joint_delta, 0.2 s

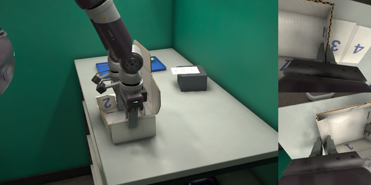R joints -7 44 41 69 18 27 -10, 477 -107 70, -1 14 -99, -2 99 14, 20. L joints -11 61 25 71 1 22 10, 486 105 15, 0 0 -100, 0 100 0, 7. Torso joints 821. Base. Camera 291 -958 585, 22 88 -43, 96 -26 -4

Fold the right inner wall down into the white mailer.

R501504495497496510504490 L497519497486489504514498 T499 B500500500
